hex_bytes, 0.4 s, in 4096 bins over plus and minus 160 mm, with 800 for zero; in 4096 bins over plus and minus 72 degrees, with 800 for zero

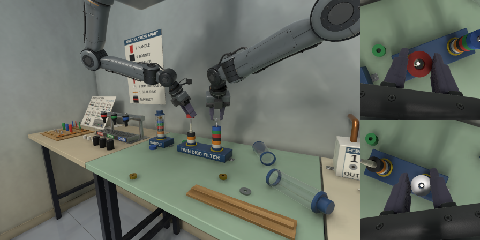R 159 138 769, 7 85 53, 99 0 -12, 33. L 49 136 849, 49 85 20, 38 0 -92, 38. Base. Camera 1130, -1 19 98, 100 4 0

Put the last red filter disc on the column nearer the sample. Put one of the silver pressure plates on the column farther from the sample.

7A7804876819815811FFF6EF7FE9AE80B7F9806B2B800800800
